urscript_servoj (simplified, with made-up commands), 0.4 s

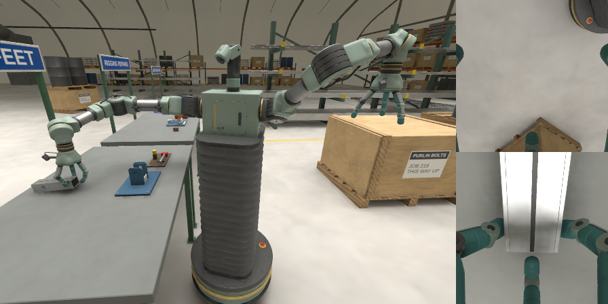R joints 104 80 -120 71 -110 89 -25, 398 -654 42, 1 -2 -100, -98 18 -1, 51, tips 0 -35 147, 29 19 147, -26 15 146. L joints 123 19 61 99 13 124 97, 165 585 359, 0 0 -100, 0 -100 0, 142, tips 0 82 147, 71 -41 147, -71 -41 147. Torso joints 375. Base. Camera 1054 217 516, -91 -21 -37, -23 97 1
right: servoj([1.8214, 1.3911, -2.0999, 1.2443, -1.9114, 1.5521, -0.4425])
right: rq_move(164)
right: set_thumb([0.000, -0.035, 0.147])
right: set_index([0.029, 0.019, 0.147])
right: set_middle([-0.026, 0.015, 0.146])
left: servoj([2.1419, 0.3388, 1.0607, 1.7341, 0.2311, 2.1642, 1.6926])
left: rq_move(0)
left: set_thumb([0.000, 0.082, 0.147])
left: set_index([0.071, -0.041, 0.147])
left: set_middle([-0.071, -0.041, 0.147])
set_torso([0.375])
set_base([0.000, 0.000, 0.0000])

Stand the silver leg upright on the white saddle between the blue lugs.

right: servoj([1.9816, 1.3849, -2.0754, 1.1880, -2.1181, 1.7265, -0.5526])
right: rq_move(204)
right: set_thumb([0.000, -0.024, 0.144])
right: set_index([0.019, 0.007, 0.142])
right: set_middle([-0.017, 0.010, 0.142])
set_base([0.000, 0.000, 0.0003])
